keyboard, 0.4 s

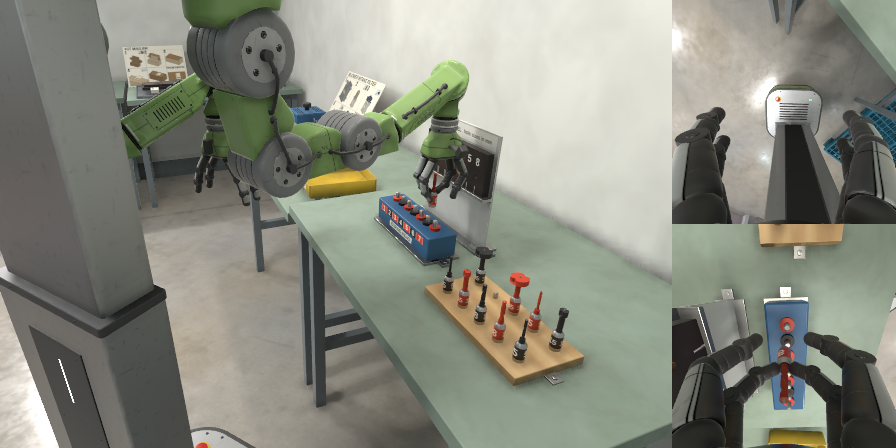R 241 427 1031, 0 100 -1, -94 0 -35, 45, tips 18 -31 147, 18 30 147, -18 13 143, -18 -12 143. L -256 420 1023, 0 100 0, 86 0 -52, 126, tips 18 74 147, 18 -74 147, -18 -74 147, -18 74 147. Base. Camera 588, 0 44 90, 100 0 0

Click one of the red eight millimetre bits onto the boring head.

R> a35 f2 w86
